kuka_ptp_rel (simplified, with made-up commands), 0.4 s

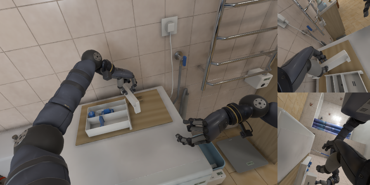R joints 33 42 -48 115 114 -49 -132, 421 10 129, 49 79 -37, -82 56 12, 64, tips 15 7 124, 24 87 125, 7 86 125, -10 40 66, -22 39 59. L joints 72 33 -56 62 93 -76 -46, 661 186 144, 0 -2 -100, -38 93 -2, 12, tips 15 -32 124, 24 -59 125, 6 -60 125, -10 -43 56, -22 -42 51. Torso joints 684. Base. Camera 148 146 548, 77 -1 -63, -11 -99 -12

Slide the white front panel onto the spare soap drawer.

R: PTP_REL {A1 0.01, A2 -0.02, A3 0.01, A4 -0.07, A5 0.04, A6 -0.03, A7 -0.04}
R: GRIP(64.5)
L: PTP_REL {A1 -0.20, A2 -0.48, A3 1.10, A4 -3.17, A5 4.37, A6 -8.36, A7 -14.25}
L: GRIP(0.3)
